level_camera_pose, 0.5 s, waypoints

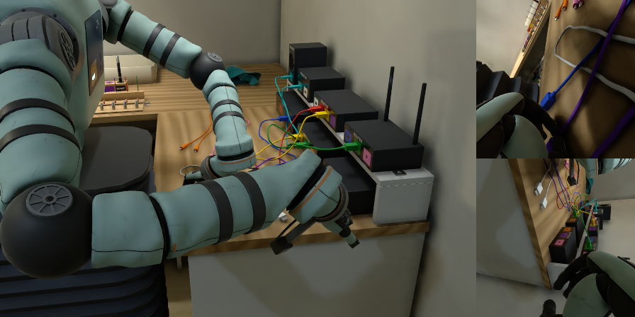R 171 411 579, 62 79 3, -4 0 100, 8, tips 14 25 91, 15 54 92, 5 37 63. L -119 533 873, -29 95 -13, 67 10 -73, 0, tips 14 -31 89, 16 -44 91, 5 -37 59. Base. Camera 531, -1 43 90, 100 2 0
R543603395562579503496500600008t500500500i500500500m500500500 L470633468471595487567510427000t500500500i500500500m500500500 B500500500

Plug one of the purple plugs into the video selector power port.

Rt500499500m500499500 L470628468471595487567510426000t501495498i501506497m500500495
